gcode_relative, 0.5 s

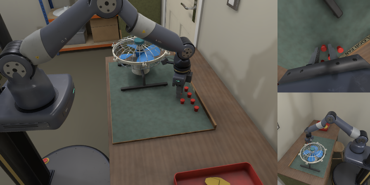R 646 91 854, 1 0 -100, 39 92 1, 31. Base. Camera 474 -633 1465, -1 77 -64, 100 -2 -4

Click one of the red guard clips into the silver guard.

G91 G1 X0.4 Y-0.3 Z-5.4 A-0.2 B0.2 C0.2 S0.0
